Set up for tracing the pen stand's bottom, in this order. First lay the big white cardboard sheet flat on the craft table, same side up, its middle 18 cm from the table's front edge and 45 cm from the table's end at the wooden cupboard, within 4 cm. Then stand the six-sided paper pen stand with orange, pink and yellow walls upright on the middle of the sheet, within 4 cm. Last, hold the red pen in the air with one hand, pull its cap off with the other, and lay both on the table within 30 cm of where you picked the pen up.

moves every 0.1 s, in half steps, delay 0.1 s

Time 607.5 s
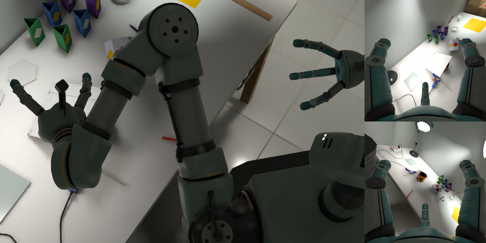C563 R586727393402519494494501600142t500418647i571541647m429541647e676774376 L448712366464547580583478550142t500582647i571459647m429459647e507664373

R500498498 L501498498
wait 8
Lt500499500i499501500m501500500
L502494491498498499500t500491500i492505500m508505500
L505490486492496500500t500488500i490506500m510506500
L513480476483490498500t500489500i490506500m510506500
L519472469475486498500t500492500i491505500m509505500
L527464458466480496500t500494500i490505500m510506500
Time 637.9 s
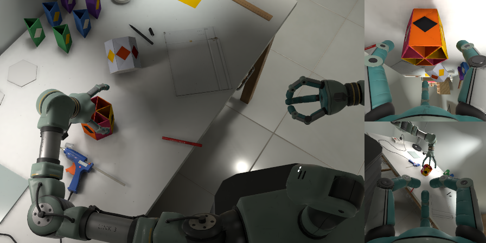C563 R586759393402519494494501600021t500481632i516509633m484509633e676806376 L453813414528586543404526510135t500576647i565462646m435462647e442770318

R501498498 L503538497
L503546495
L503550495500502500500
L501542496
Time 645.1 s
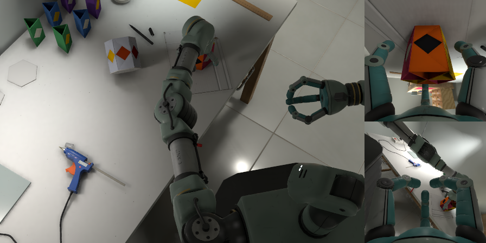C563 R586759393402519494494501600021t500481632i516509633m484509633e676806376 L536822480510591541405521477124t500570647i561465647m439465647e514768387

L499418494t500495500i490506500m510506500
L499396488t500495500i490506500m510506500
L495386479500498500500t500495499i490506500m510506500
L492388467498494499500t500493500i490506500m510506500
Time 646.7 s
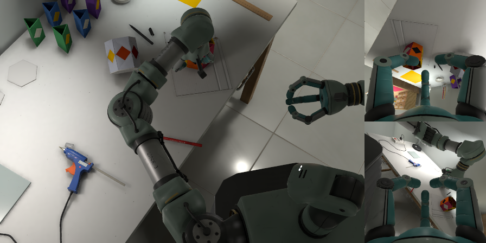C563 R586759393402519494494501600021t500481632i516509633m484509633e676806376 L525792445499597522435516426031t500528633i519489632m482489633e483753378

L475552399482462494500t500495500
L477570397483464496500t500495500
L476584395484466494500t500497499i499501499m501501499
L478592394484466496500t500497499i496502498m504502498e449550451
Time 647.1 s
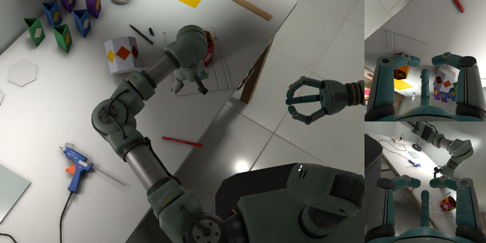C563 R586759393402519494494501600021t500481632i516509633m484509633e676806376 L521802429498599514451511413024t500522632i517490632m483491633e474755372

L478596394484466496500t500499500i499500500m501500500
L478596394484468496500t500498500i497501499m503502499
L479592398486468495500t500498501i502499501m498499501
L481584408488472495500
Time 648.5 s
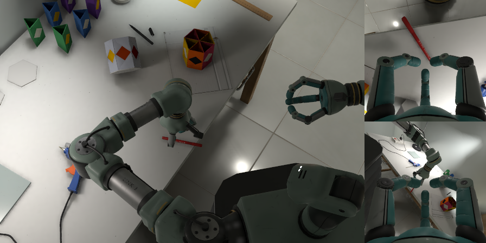C563 R586759393402519494494501600021t500481632i516509633m484509633e676806376 L515828402500600500479500402022t500519633i516491632m484491632e461768357

L498498499
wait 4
L502504500
L502516500
L502534501
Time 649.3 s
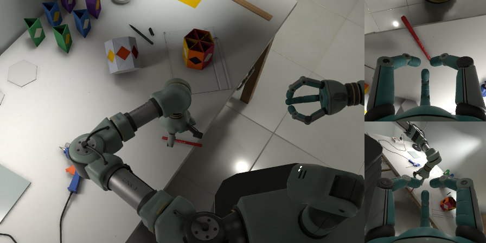C563 R586759393402519494494501600021t500481632i516509633m484509633e676806376 L515828402500600500479500402022t500519633i516491632m484491632e461769357

L502548501
L502554501e516546496
L502554501
L502544500
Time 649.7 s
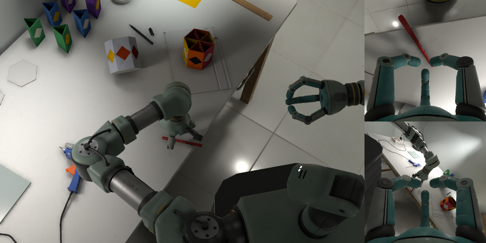C563 R586759393402519494494501600021t500481632i516509633m484509633e676806376 L515835403500600500479500402022t500519633i516491632m484491632e463774356

L502534500
L500522498
L501514498
hold
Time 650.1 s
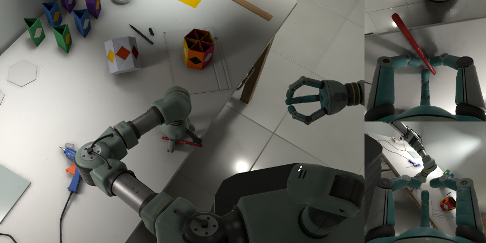C563 R586759393402519494494501600021t500481632i516509633m484509633e676806376 L515841403500600500479500402022t500519633i516491632m484491632e464778355

hold
hold
L500498498
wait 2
L500500498
L500502498
L500504500
L500508500
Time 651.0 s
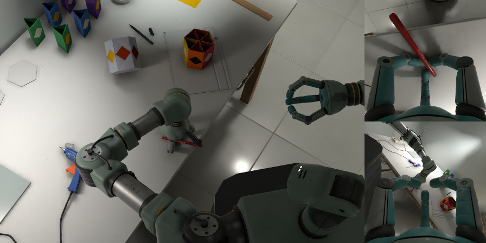C563 R586759393402519494494501600021t500481632i516509633m484509633e676806376 L515842403500600500479500402021t500519632i516491632m484491632e464778355

L500498498
hold
hold
Lt500501501m500499501
hold
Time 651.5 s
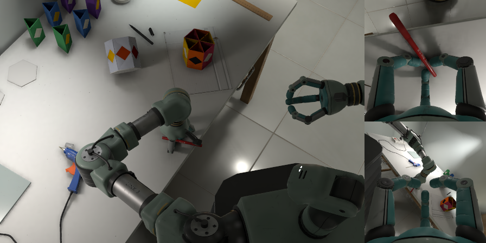C563 R586759393402519494494501600021t500481632i516509633m484509633e676806376 L515842403500600500479500402021t500519633i516491632m484490632e464778355

hold
R496500499498502499500 Lt500495500i496502500m504502500
R490506500493504496500
R476514504485508491500 L502498500m504503500
R467524508478512487500 Lt500496500i496503500m504503500
R455532511469516483500 Lt500501500i496503500m504503500
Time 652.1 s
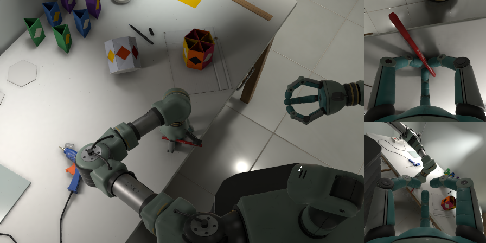C563 R584760394402521496497505600021t500481632i516509633m484509633e675806377 L515842403500600500479500402013t500514633i513492632m487492632e464778355

R448538515464520480500 Li496503500m504503500
R442540516462522479500 Li496503500m504503500
R438542517459524477500 Li496503500m505503500
R438542517459524475500 Li495503500
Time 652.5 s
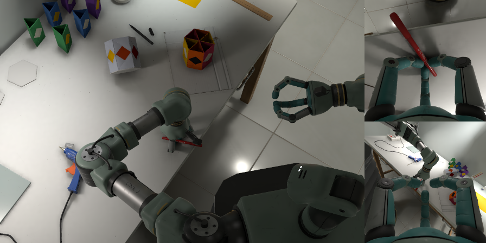C563 R576767396405531500508524597021t500481632i516509633m484509633e670805382 L515842403500600500479500402008t500516633i509494633m491494633e464778355

R438544517459524475500e441492535 Lm505503500
R438544517459524475500 Lt500495498i495503496m505503496
R440542517459524477500
R442540516459524477500 Lt500494497i495504495m505504495
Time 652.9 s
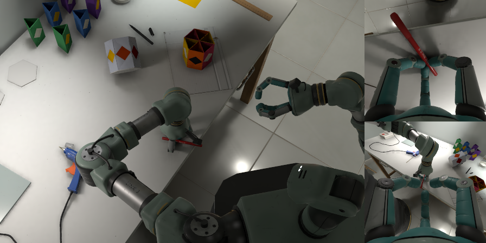C563 R567774400410543503524543587021t500481632i516509633m484509633e661803387 L515841403500600500479500402005t500516633i507495633m494496633e464778355

R448536515459522477500
R454532515459522475500 L500496498
R462526513459522475500 L500490498
R466522511459524475500 L500480498
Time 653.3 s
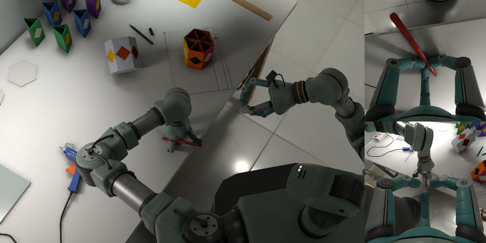C563 R559781403416554503539557572021t500481632i516509633m484509633e653800392 L515841403500600500479500402005t500515633i507495633m494496633e464778355

R469520510459524477500 L500470500502502500500
R471520509459524477500e450480523 L501462504505508497500
R471520509459524477500 L502456510509514494500
R471518509459522477500 L504458517512524491500
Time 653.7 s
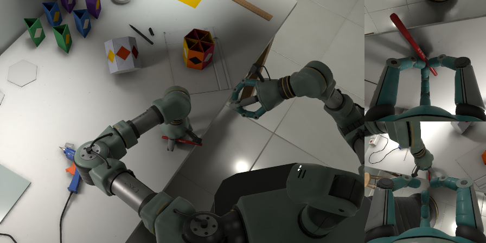C563 R554784404424564500555565553021t500481632i516509633m484509633e645797396 L515838403501600501478501403004t500515633i507496633m493496633e462776355

R471518509461522477500 L504460524515532486500
R473518509466518480500 L505464530518538483500
R473520509471516482500 L506466532520542481500
R475518508479512489500 L506466532522544480500
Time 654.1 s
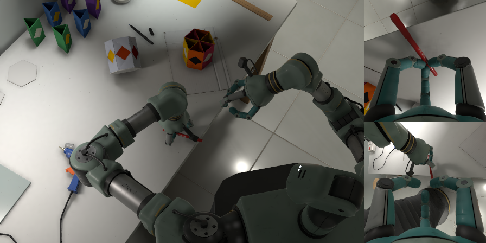C563 R550788406431572494567567533021t500481632i516509633m484509633e639793399 L516832407509599508462511408004t500515633i507496633m493496633e460776353

R475518508485508491500 L504466534522544480500
R477518508491506496500e484494502 L504468534522544480500
R477518508495504497500e488494503 L504468534522544480500
R477518508495504497500 L504468534522544480500
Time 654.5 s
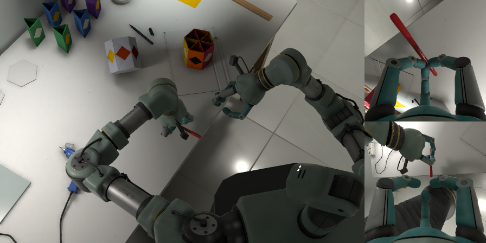C563 R546791407434575490572566524021t500481632i516509633m484509633e636793399 L517827413522596515444525421004t500515633i507496633m493496633e459777350

R477518508 L506468533522544480500
R477518508496502499500 L504468534522544480500
R477516508496502499500 L506468533521544478500
R477518508496502499500 L507468535521544478500
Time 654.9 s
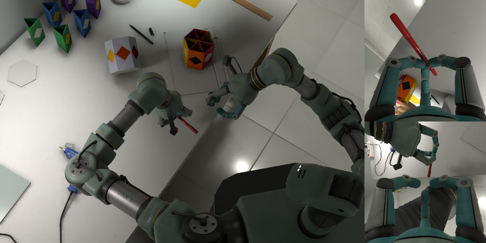C563 R542794409435575490573565521021t500481632i516509633m484509633e633793399 L518823418537591518431540439004t500515633i507496633m493496633e459779349

R479516507497502497500 L507468535522544480500
R479518507497502497500 L507468535522544480500
R477516508497502497500 L506468533522544480500e527516524
R477518508496504499500e486494501 L506470532520542481500
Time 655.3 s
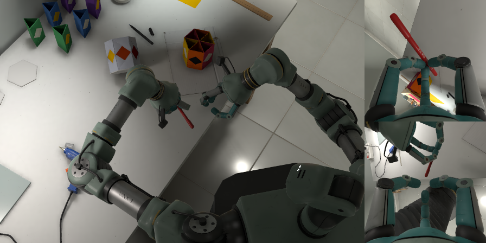C563 R538798410436576489574565519021t500481632i516509633m484509633e630793399 L519818424551584518425553461004t500515633i507496633m493496633e461781350

R477516508496504499500e488492503 L505474530518536483500
R481516507 L505478521514528488500
R483514506498502499500 L504484516510520491500
R486510503 L504488507
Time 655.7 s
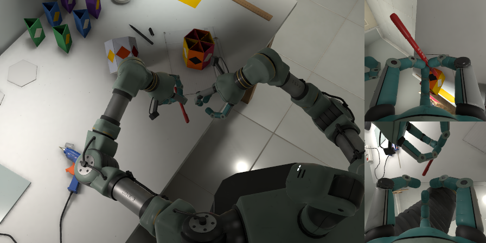C563 R535801412437576488575564516021t500481632i516509633m484509633e628792399 L520814429561578514425563481004t500515633i507496633m493496633e465782354

R490506502
hold
L502496500
R502498500498500500500
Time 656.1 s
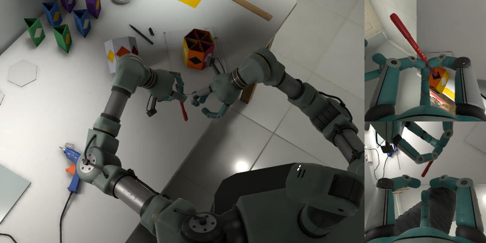C563 R533802413437577488575564516021t500481632i516509633m484509633e627792399 L520814429563577513425564485004t500515633i507496633m493496633e465782354

hold
hold
hold
hold
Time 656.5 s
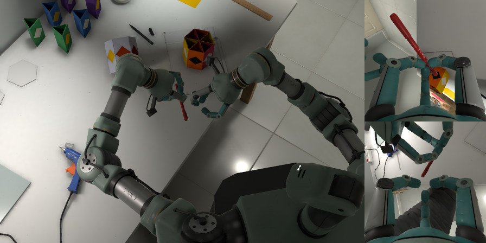C563 R533802413437577487575564515021t500481632i516509633m484509633e627792399 L520813430563577513425564485004t500515633i507496633m493496633e465782354

hold
L503498497
L505498497
hold
L503496497
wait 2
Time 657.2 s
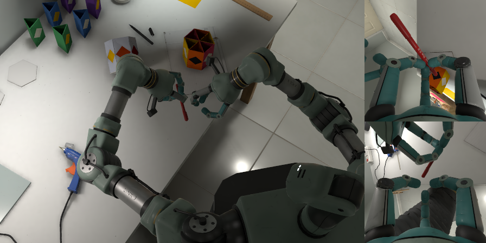C563 R533802413437577487575564515021t500481632i516509633m484509633e627792399 L520813429563577513425564485004t500515633i507496633m493496633e465782354

R497504497
R493514496502498500500
R482530494502496500500
R473542492502494500500
R467548492500494500500
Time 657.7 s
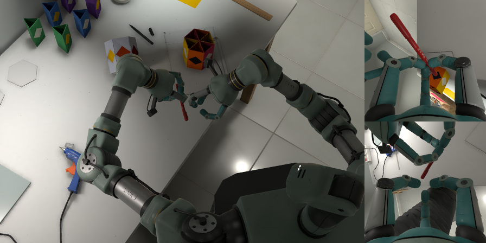C563 R530806412437577487575564517021t500481632i516509633m484509633e625793398 L520813429563577513425564485004t500515633i507496633m493496633e465782354

R467548490500494500500
R469542491
R473536490
R479526491
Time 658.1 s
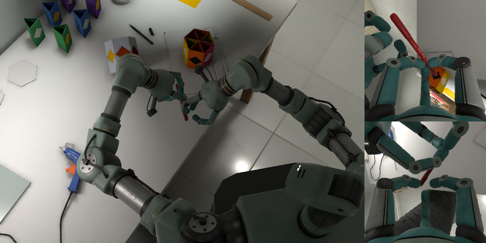C563 R525813411438577485575564519021t500481632i516509633m484509633e621796396 L520813429563577513425564485004t500515633i507496633m493496633e465782354

R486518493
hold
hold
hold
